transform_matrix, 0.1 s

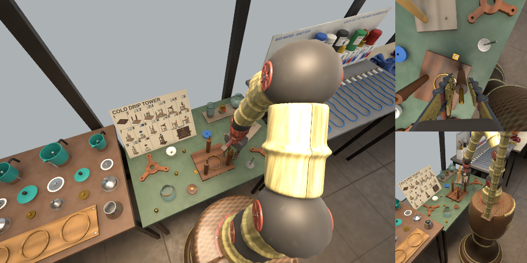R 376 -163 133, 0 0 -100, -92 -39 0, 32. Base. Head -23 55. Camera 42 162 962, 53 -22 -82, -39 -92 0
matrix: 0.395 -0.919 0.001 0.376 -0.919 -0.395 0.003 -0.163 -0.002 -0.002 -1.000 0.133; gripper: 0.032
base: 0.000 0.000 0.000
head: -0.398 0.957

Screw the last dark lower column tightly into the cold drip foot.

matrix: 0.796 -0.605 -0.002 0.377 -0.605 -0.796 0.003 -0.163 -0.003 -0.001 -1.000 0.132
